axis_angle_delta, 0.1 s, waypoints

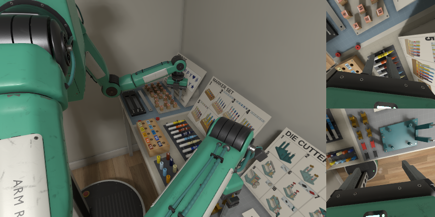R 405 -425 267, 0 0 -100, 0 -100 0, 110. L 574 198 159, 0 0 -100, 83 -56 0, 32. Base. Camera 187 -626 740, 28 76 -59, 94 -34 1

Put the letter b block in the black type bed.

right position: 0.0 0.0 0.0; rotation: -0.89 -0.45 0.04 0.1
left position: 3.7 10.3 -3.0; rotation: 0.02 -0.01 1.00 27.1
base: 0.0 -0.1 -0.1
